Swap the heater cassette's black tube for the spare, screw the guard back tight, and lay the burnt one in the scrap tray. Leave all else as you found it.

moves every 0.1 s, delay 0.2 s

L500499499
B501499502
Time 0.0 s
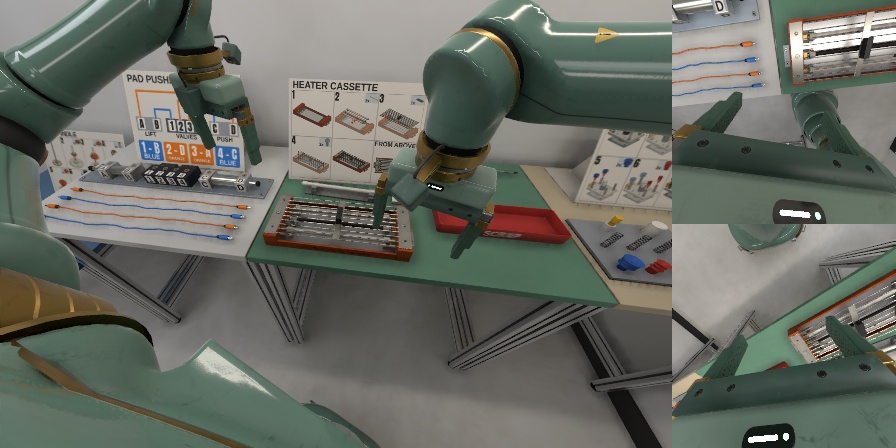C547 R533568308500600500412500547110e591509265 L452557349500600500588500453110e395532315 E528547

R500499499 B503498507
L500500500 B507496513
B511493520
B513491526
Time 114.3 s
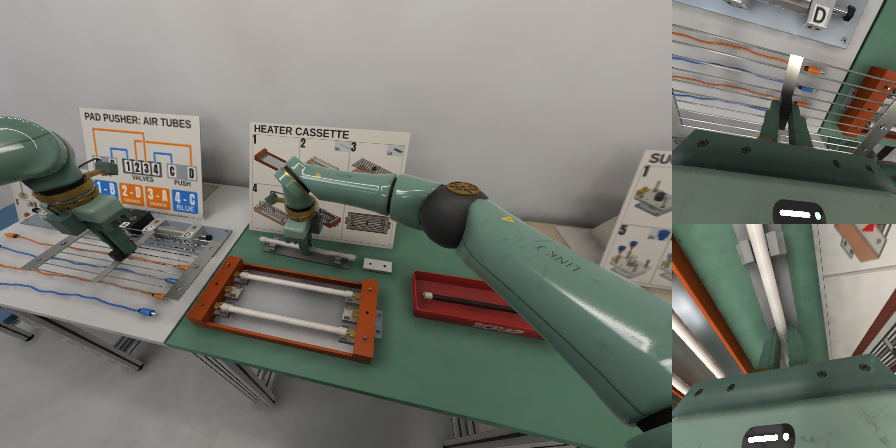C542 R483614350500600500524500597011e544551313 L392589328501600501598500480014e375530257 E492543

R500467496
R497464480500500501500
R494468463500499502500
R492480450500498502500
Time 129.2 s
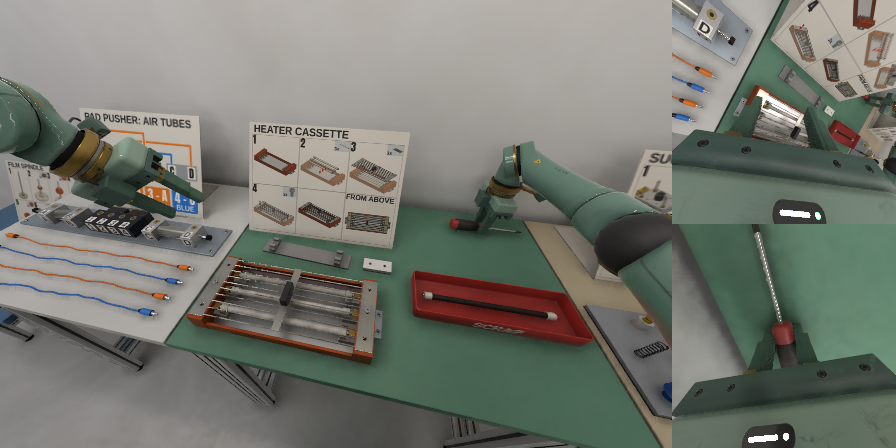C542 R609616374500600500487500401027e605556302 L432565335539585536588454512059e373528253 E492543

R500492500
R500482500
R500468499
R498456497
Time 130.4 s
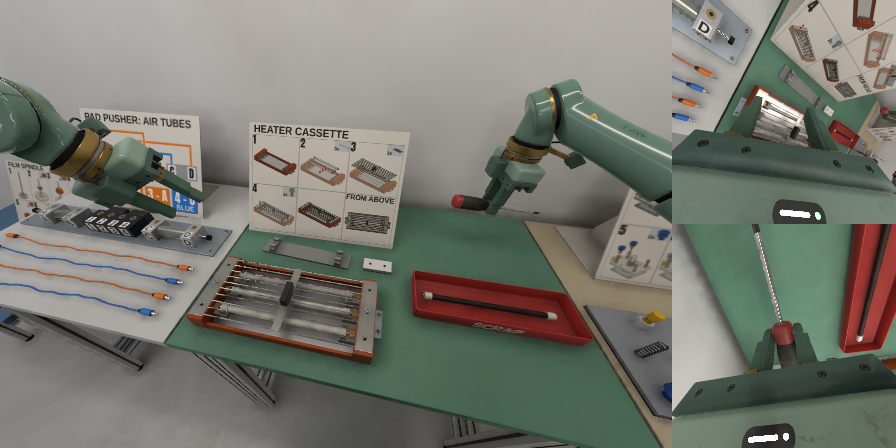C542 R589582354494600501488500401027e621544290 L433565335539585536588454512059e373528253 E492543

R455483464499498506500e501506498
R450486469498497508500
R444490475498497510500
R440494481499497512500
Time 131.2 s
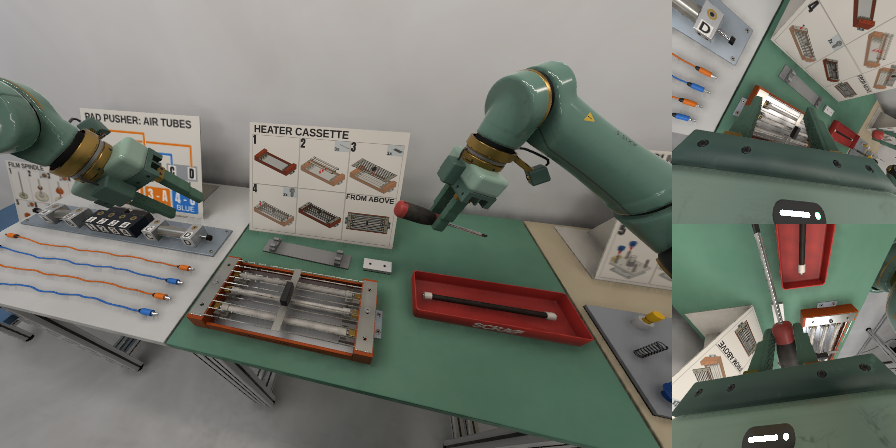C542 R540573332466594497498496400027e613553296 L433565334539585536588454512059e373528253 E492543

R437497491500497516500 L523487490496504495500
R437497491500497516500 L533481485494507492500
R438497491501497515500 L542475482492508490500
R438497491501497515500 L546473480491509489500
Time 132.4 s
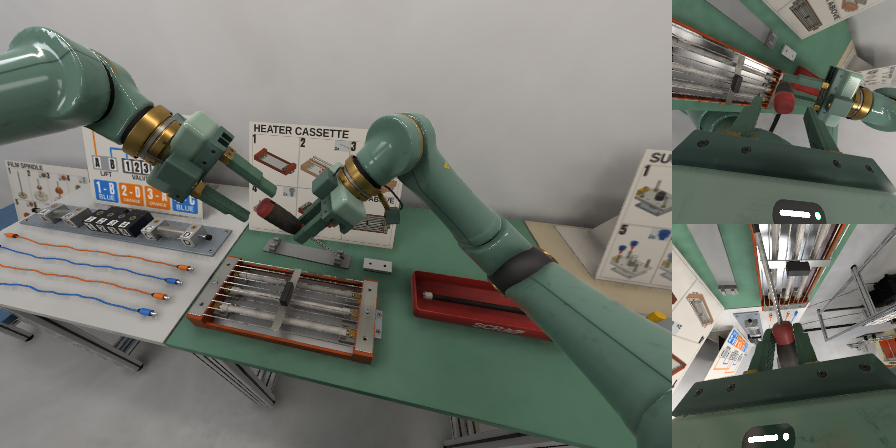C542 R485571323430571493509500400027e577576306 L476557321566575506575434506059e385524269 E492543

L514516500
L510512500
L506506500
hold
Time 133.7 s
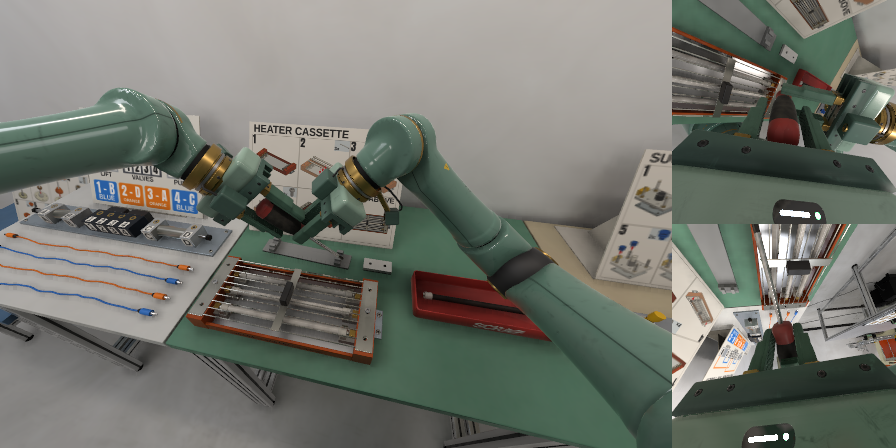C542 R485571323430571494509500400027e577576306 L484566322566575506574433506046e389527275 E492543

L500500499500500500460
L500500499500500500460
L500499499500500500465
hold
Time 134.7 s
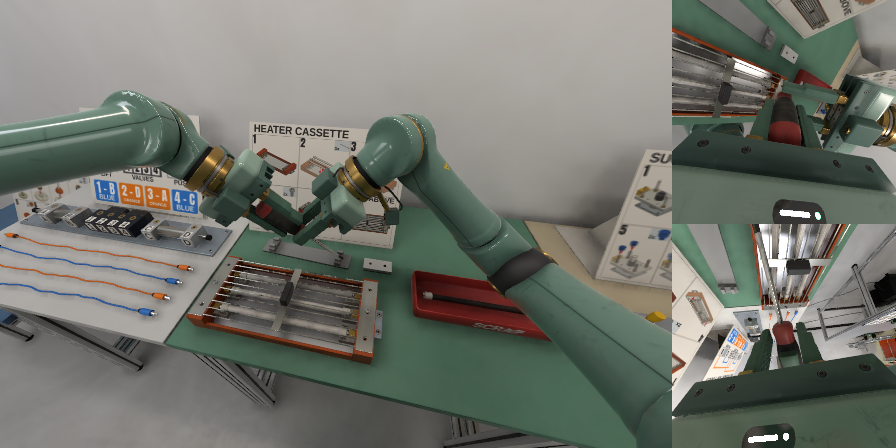C542 R485571323430571494509500400046e577576306 L484566322566575506574433506029e389527275 E492543

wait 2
R503496499
R508492500
R517486500501499499500
R529478500502498499500
R541481497508492495500 L503499498499499501500
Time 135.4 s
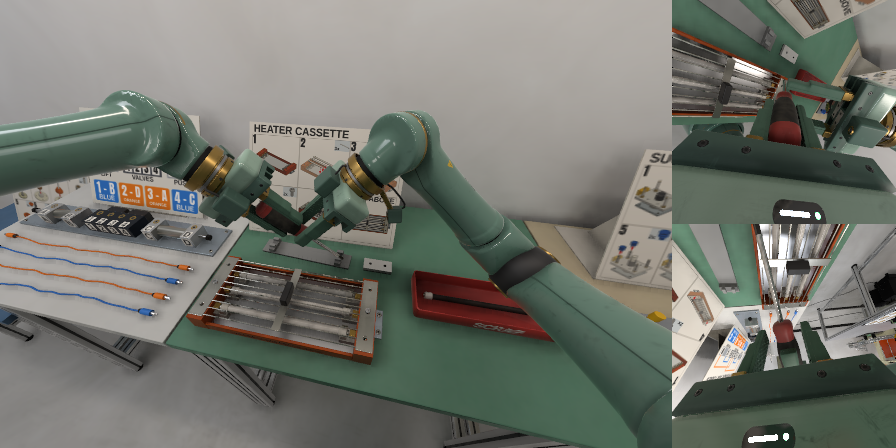C542 R487569324430571494509501400046e579574306 L484566322566575506574433506029e389527275 E492543

R552495492516483490500 L507498496498497504500
R558506488520476486500 L514495492495495508500
R561510487520472484500 L522492487493492512500
R561511487519470484500 L527491485492490515500
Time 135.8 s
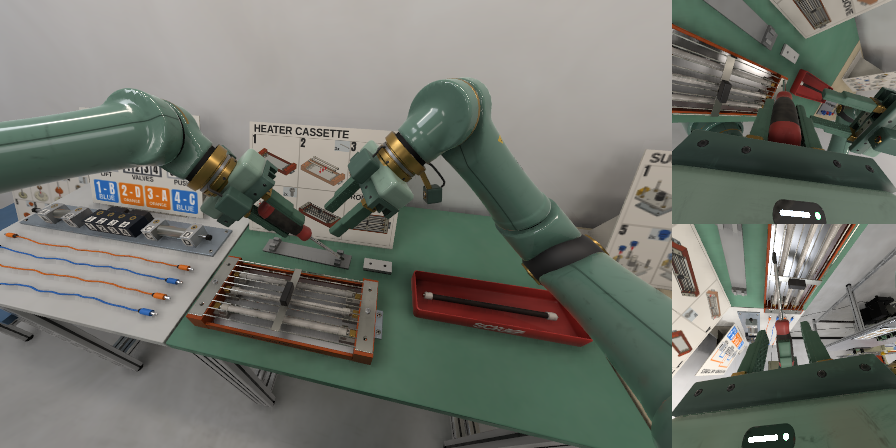C542 R506564322438578495527515405046e597564304 L486566321563577506577437510029e393523277 E492543

R561512487518468483500 L529491483492488517500
R561513487516467483500 L529492482492487517500e552452506
R561514487514466483500 L529494482493486517500e556456502
R557522490512465482500 L530496482494486518500
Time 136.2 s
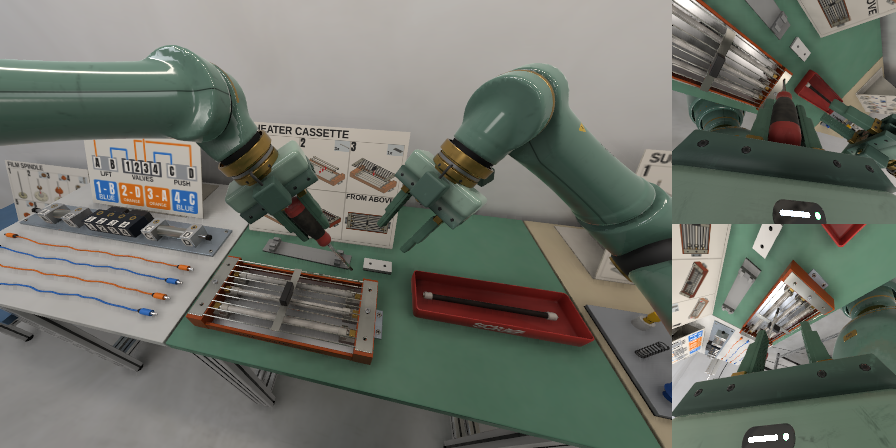C542 R532569317460592497570528434046e615552294 L498563314542590504586458530029e411504282 E492543

R549534495509464481500 L530499482496486518500
R537541500506467483500 L529502483497486517500e562480495
R522543504504473486500 L527505484497486516500e556494499
R511537506503481490500 L520508488498490512500e542504503
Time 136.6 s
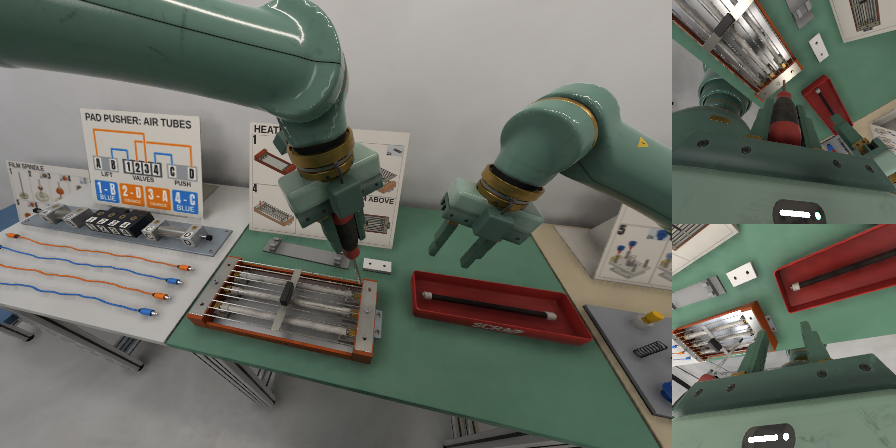C542 R555581314486599498598513482046e625546285 L510563307516599502585486551029e438491282 E492543

R505525505502488494500 L511511493499495506500e521508505
R501513502501494497500 L503509497e506508505
Le501504503
L499500499500500500500
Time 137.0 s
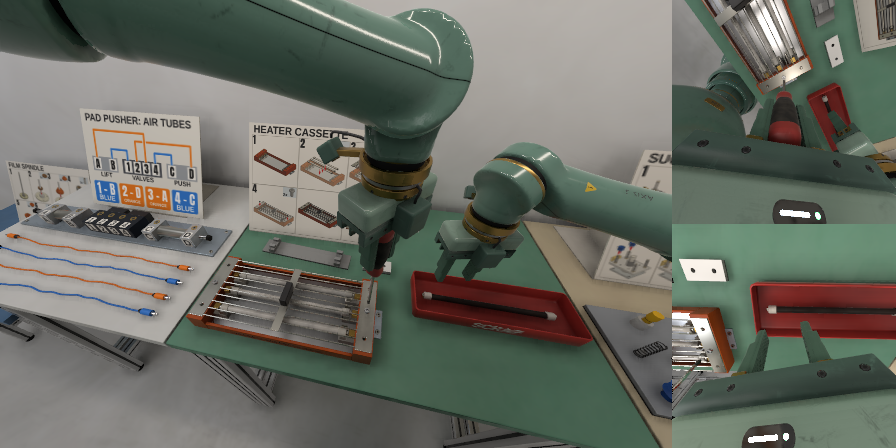C542 R560595316499600500600501509046e624549285 L518567302500600500579500562029e450493283 E492543

hold
L500500500
R500500500
hold
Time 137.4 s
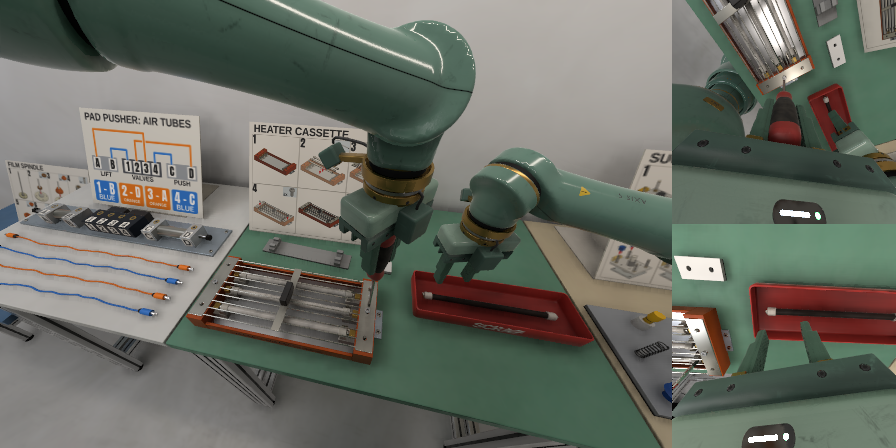C542 R560595316500600500600500509046e624549285 L518567302500600500579500562029e450493283 E492543

L500499499
L500500499
L501504500
L502509500
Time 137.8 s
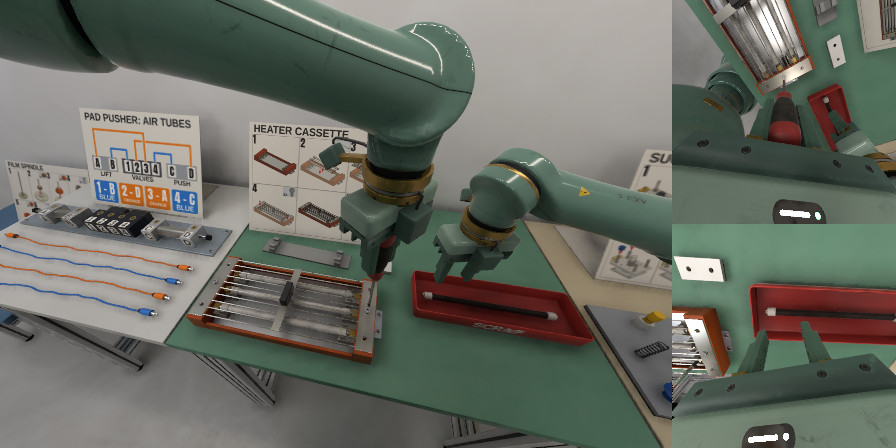C542 R560595316500600500600500509046e624549285 L518567302500600500579500562029e450494283 E492543

L501508500
L500504499
L499502499
L499501499
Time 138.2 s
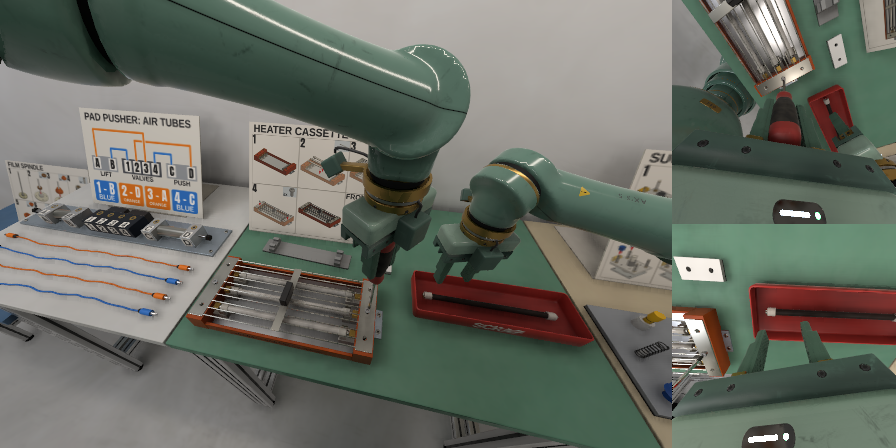C542 R560595316500600500600500509046e624549285 L518570302500600500579500562029e451495284 E492543

L499502499
L500504499
hold
hold
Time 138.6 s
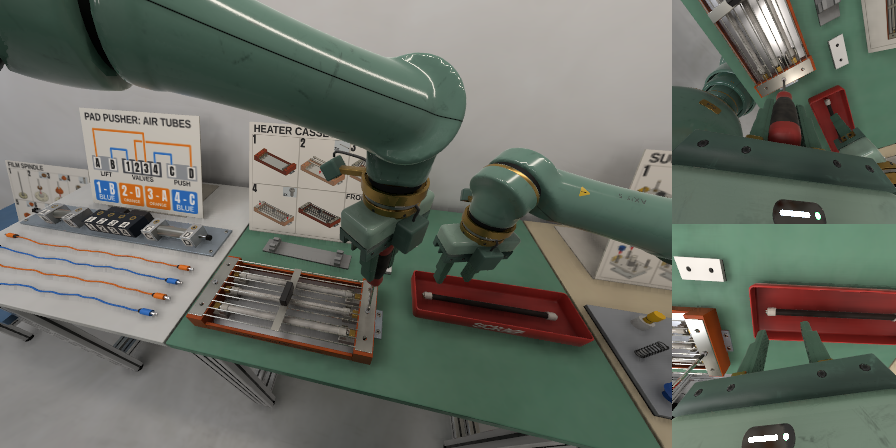C542 R560595316500600500600500509046e625549285 L518571302500600500579500562029e450495284 E492543

L501502500500500500500
hold
L500502499500504500500
L500503499500524500500
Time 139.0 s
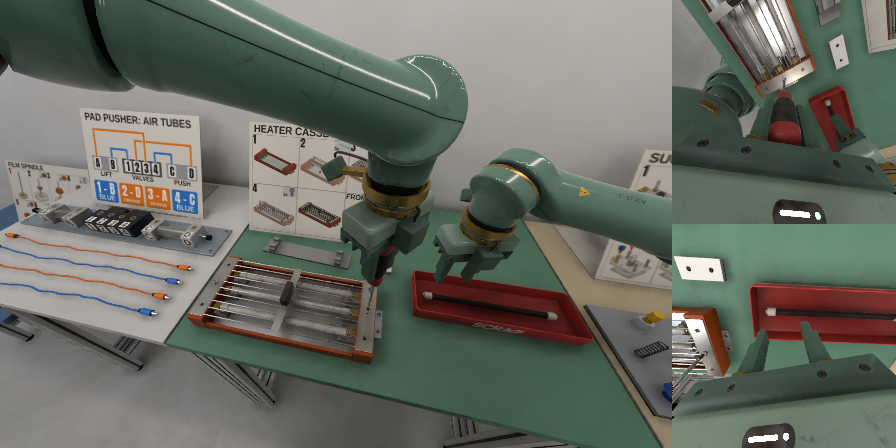C542 R560595316500600500600500509046e624549285 L518571303500600500579500561029e451495284 E492543

L499504499500547500500
L499504500499557500500
L499504500499560500500
L500504500499559500500
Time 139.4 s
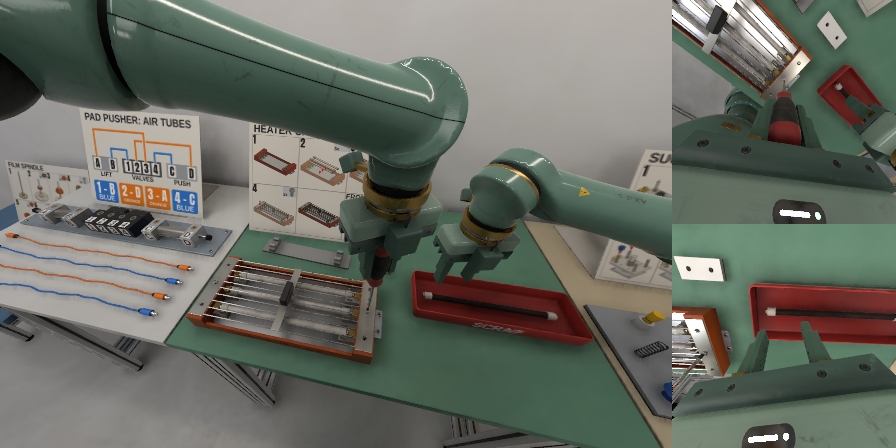C542 R560595316500600500600500509046e624549285 L518572302499600501600501497029e448503289 E492543

L500504500499559500500
L500504500499560500500
L500505500499559500500e496533511
L500505499499560500500e498535510
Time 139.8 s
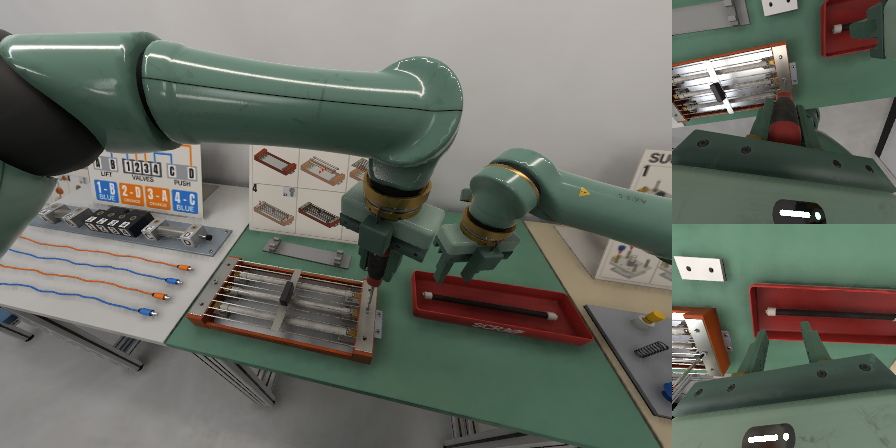C542 R560595316500600500600500509046e624549285 L518571302499600501561501421029e446514294 E492543

L500505499499560500500e499534508
L500505499498560500500e502534507
L500505499498561500500
L500505499498560500500
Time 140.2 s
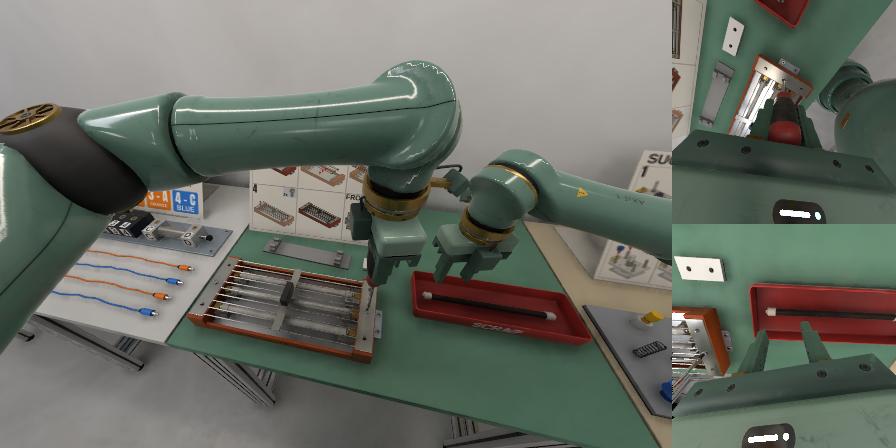C542 R560596316500600500600500509046e624549285 L518571303499600501486501401029e447527298 E492543

L500506499498559500500
L500506498498559500500
L500506498498560500500e502518500
L500506499498561500500e499508500
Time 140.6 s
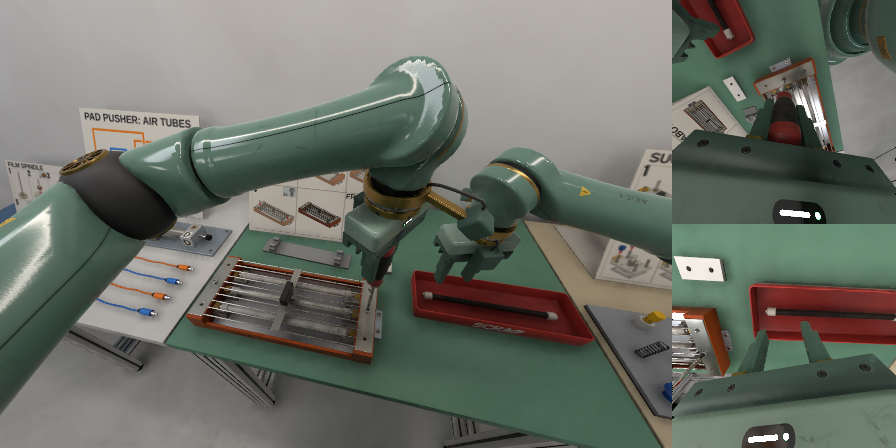C542 R560595316500600500600500509046e624549285 L518571303499600502409500458029e449536299 E492543

L499506499498560500500e498505500
L500506499498560501500e499506500
L500506499498559501500e501506500
L500506498498559501500e500505500
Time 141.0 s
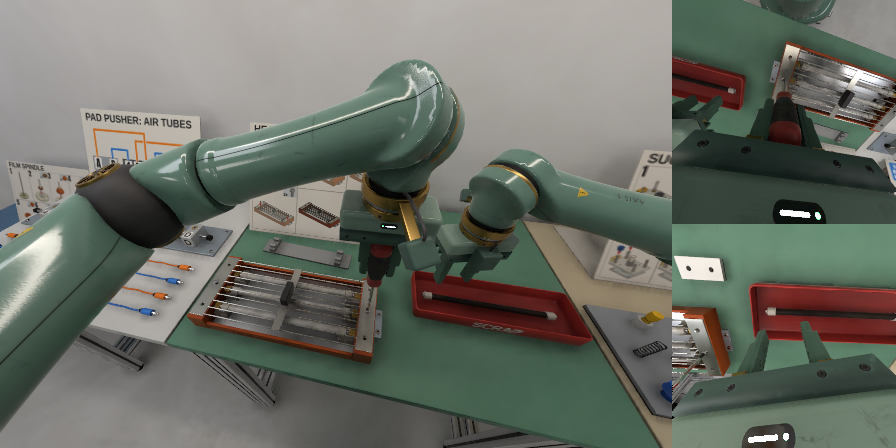C542 R560596317500600500600500509046e624549285 L518572303500600501406500535029e448538299 E492543

L499506498498556501500e499504500
L499506498498535501500e499504500
L499506499498513501500e499504500
hold
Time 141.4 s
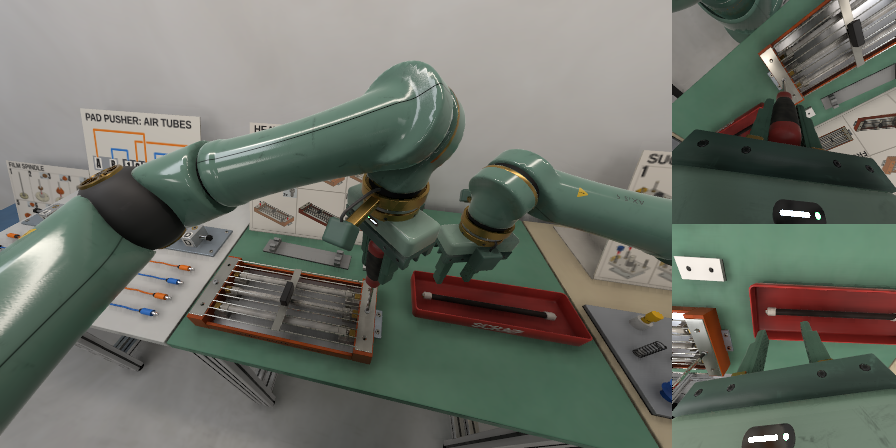C542 R560596317500600500600500509046e624549285 L518572303500600502455499589029e448538299 E492543

hold
L500500500499488500500
L500495500499473500500
L500493500499458500500
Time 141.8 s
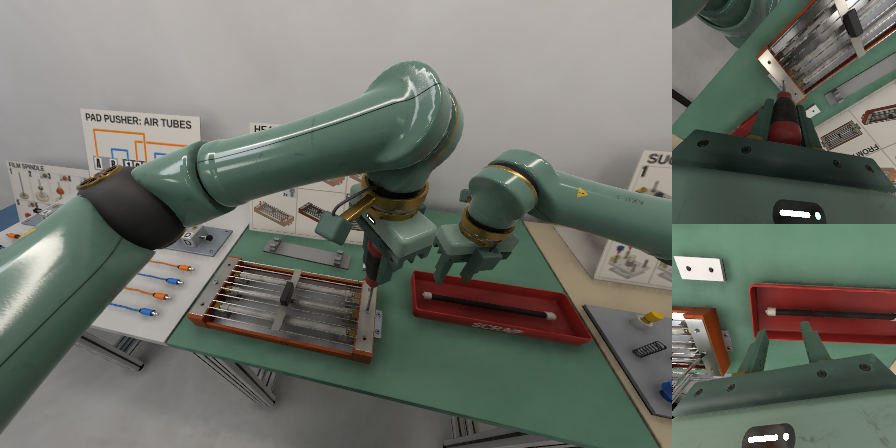C542 R560596316500600500600500509046e624549285 L518572303500600501450499586029e448537299 E492543

L500495499500447500500
L500498499501441500500
L500499500501441500500e496474495
L500499500500441500500
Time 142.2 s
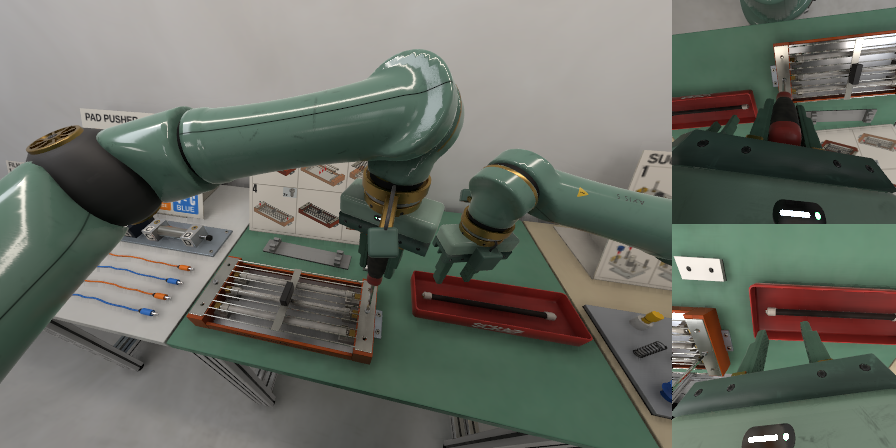C542 R560596316500600500600500509046e624549285 L518570303500600500404500529029e446525297 E492543

L500499499500441499500
L499499499500441499500
L499499499500441500500
L500498499500442500500
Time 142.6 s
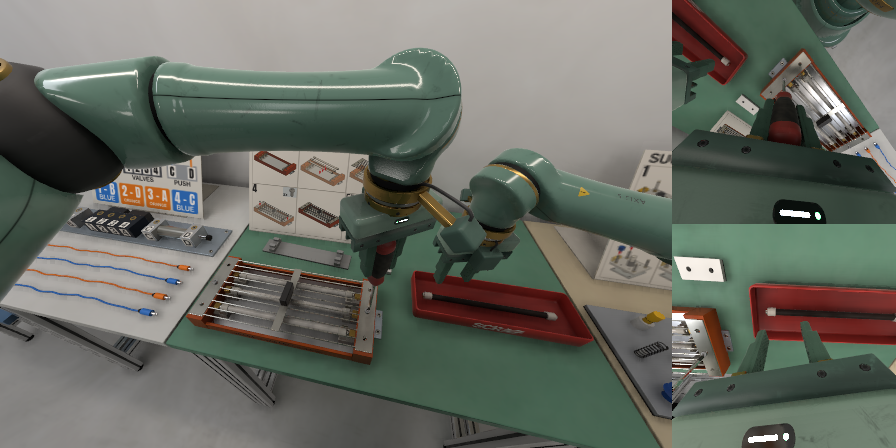C542 R560595316500600500600500509046e624549285 L518570303500600500425500434029e446513294 E492543

L500498499500441500500
L500498499500441500500
L500498499500441500500
L500498499500441499500e506480487
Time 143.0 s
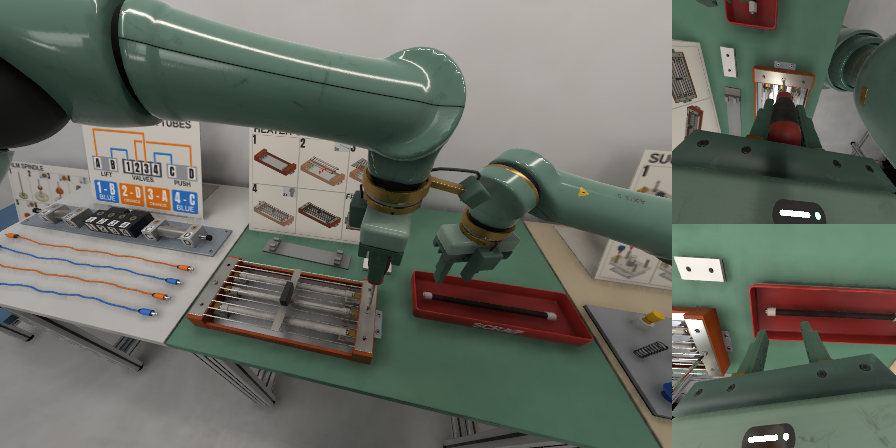C542 R560596316500600500600500509046e624549285 L518570303500600500493500400029e448501288 E492543

L500498499500441499500e502490493
L499498499500442500500e500498499
L499498500500441500500e501498499
L500498499500441500500e501499499
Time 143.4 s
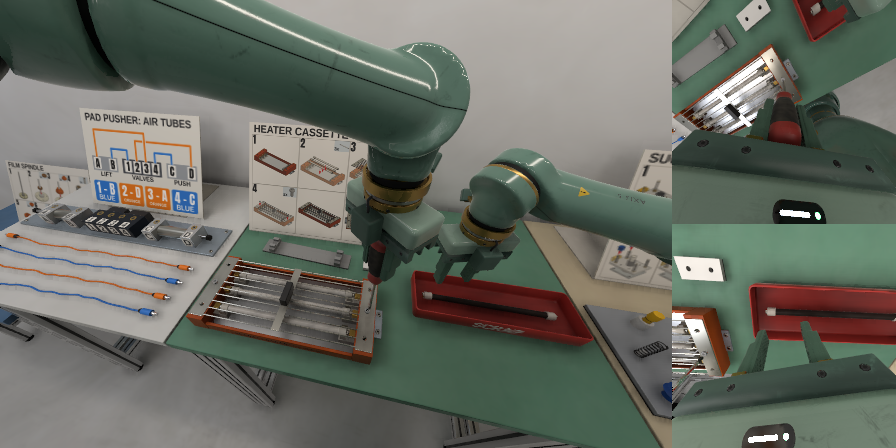C542 R560596316500600500600500509046e624549285 L518570302500600500581500441029e450496285 E492543

L500498499500442500500e500500500
L500498500500441500500e499501501
L500498500500444499500e499501501
L500499499500467500500
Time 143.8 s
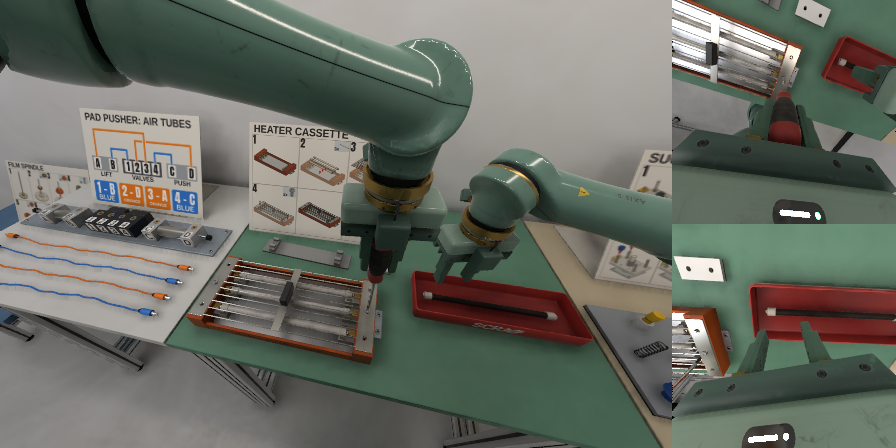C542 R560596316500600500600500509046e624549285 L518569302500600500599500515029e450496285 E492543

L500499499500488500500
hold
hold
hold
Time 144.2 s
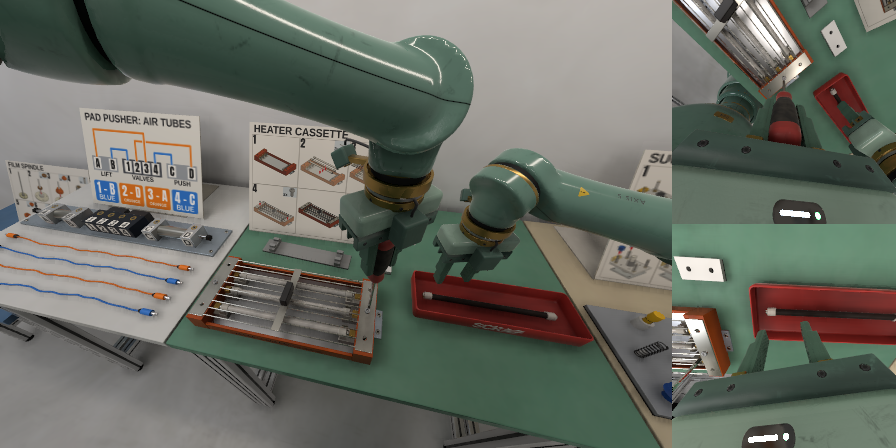C542 R560595316500600500600500509046e624549285 L518569302500600500590500544029e450495284 E492543

L499503501
L499507501
L499506500
L499504499
L500503499
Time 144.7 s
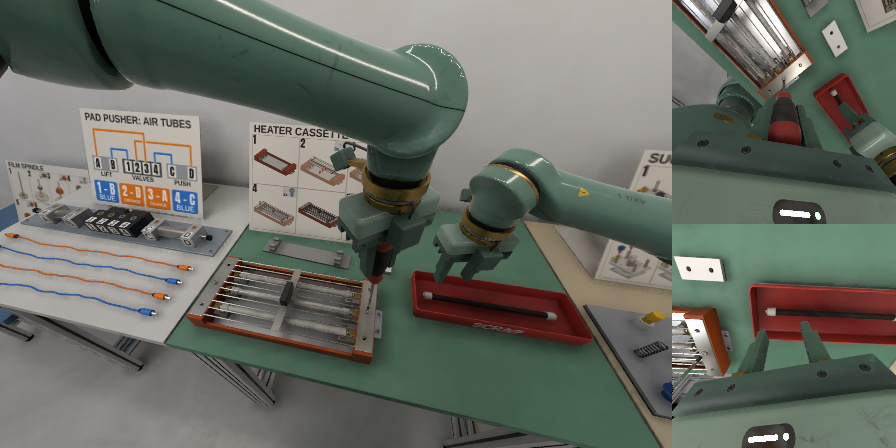C542 R560596316500600500600500509046e624549285 L518571303500600500590500544029e450496285 E492543

L500504500
hold
hold
L501499500
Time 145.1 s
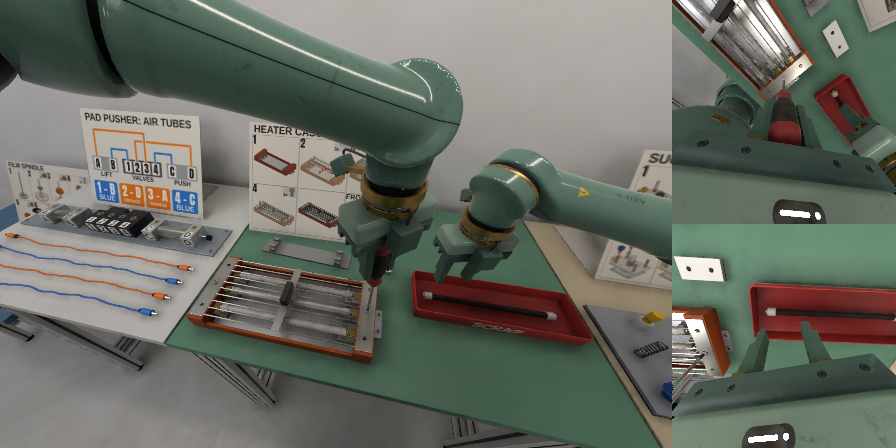C542 R560596316500600500600500509046e624549285 L518572303500600500590500544029e450497285 E492543

L502496500
L501497499
L499501498
L498504498
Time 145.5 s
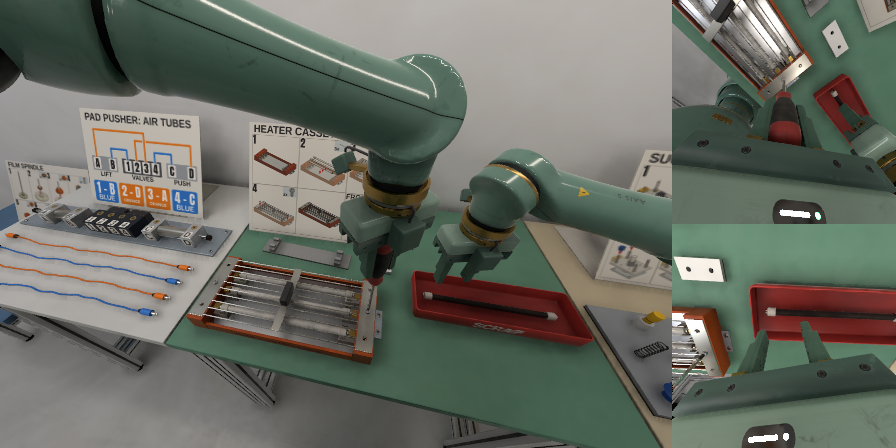C542 R560596316500600500600500509046e624549285 L518571303500600500590500544029e450496285 E492543

L500504499
hold
L500503500
hold
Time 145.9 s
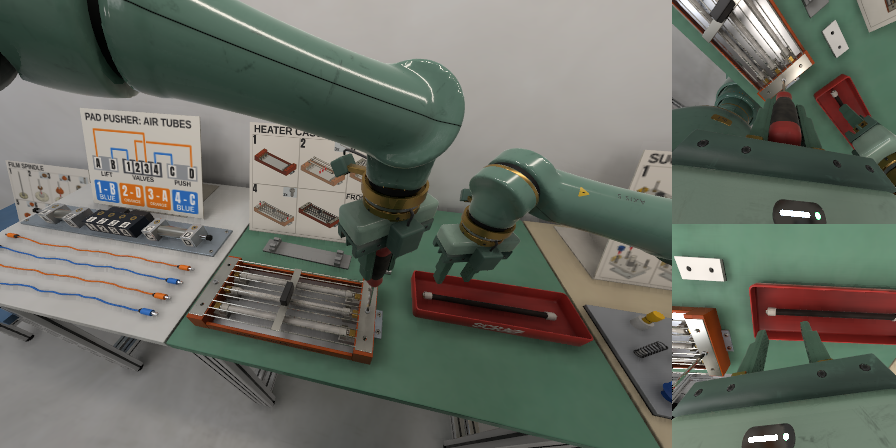C542 R560596316500600500600500509046e624549285 L518572303500600500590500544029e450496285 E492543

hold
L500503499500524500500
L500503500500548500500
L499503500499556500500
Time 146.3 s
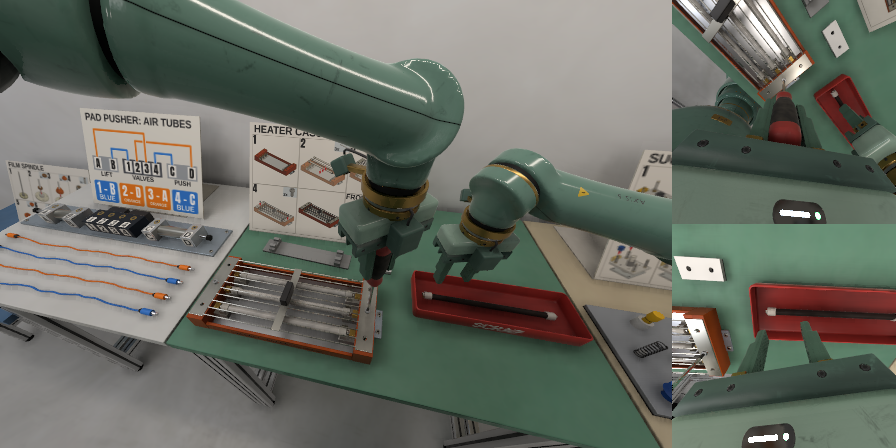C542 R560596316500600500600500509046e624549285 L518572303500600501598500520029e449498287 E492543

L499503501499557500500
L500503500500558500500
L500503500500558500500e495531513
L500503501500558500500
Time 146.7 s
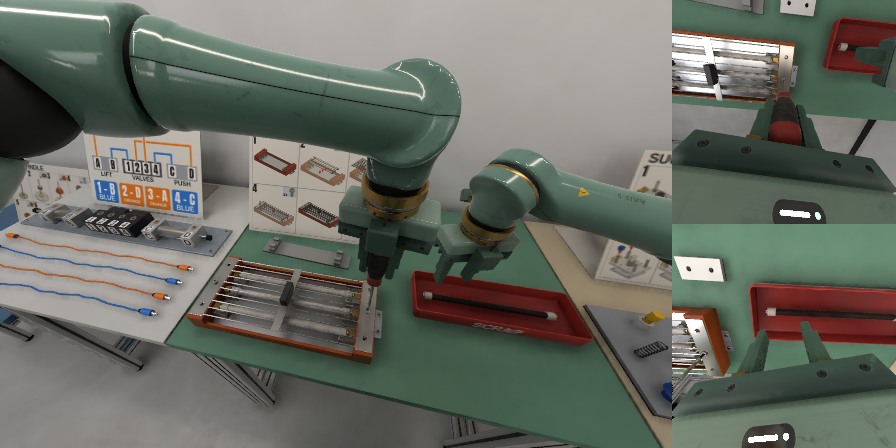C542 R560595316500600500600500509046e624549285 L518572303499600500580501439029e447509292 E492543

L500503501499558500500
L500503501499557500500
L500503500500558499500e501533508
L500503500500558499500
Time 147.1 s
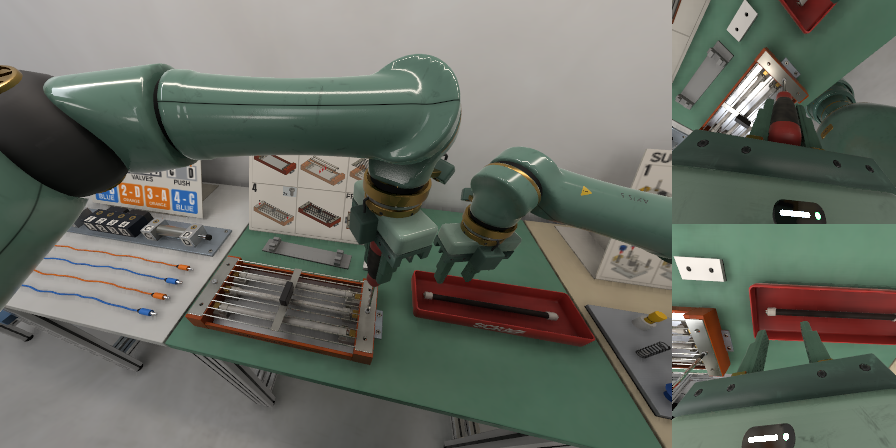C542 R560595316500600500600500509046e624549285 L518571303499600500505500400029e446520296 E492543

L500503500500558499500
L500503500499558500500e505530503
L500503500499558500500
L500503500499558499500e504522501
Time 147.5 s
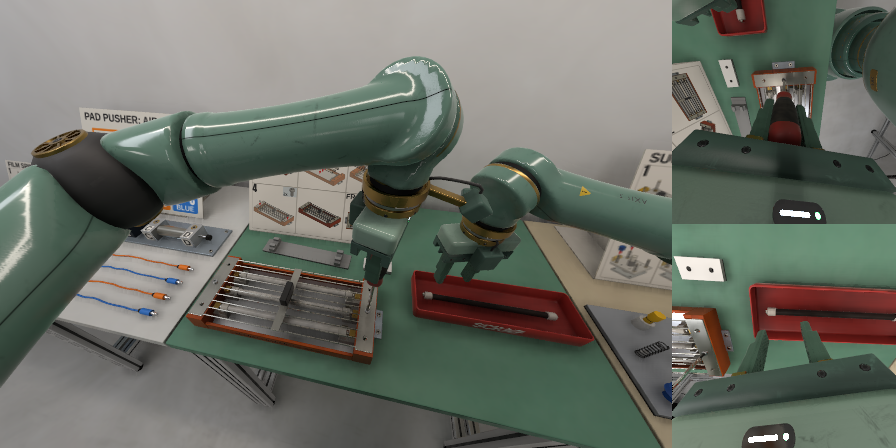C542 R560595316500600500600500509046e624549285 L518571303499600500435500424029e448532298 E492543

L500503499499558499500e501513501
L500503499499558500500e500506500
L500503499499558500500e500502500
L500503499499557500500e500503500
